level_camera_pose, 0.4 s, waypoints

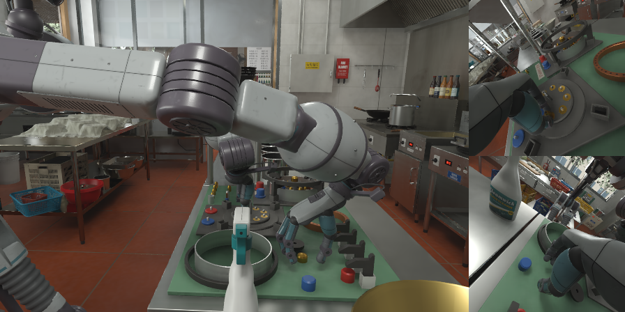R 176 403 707, -2 100 0, -100 -2 4, 45, tips 22 25 153, 30 91 155, 6 91 154. L 35 405 970, 1 100 3, -4 3 -100, 2, tips 21 -41 153, 24 -70 155, 9 -56 79. Camera 466, 0 22 97, 100 -1 0
R544601427498600500400498504045t500500500i500500500m500500500 L509601492501600503496503400002t500500500i500500500m500500500

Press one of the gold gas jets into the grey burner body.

R544596427498600500400498505045t500501500 L509601493501600503496503400000t500498499i501503499
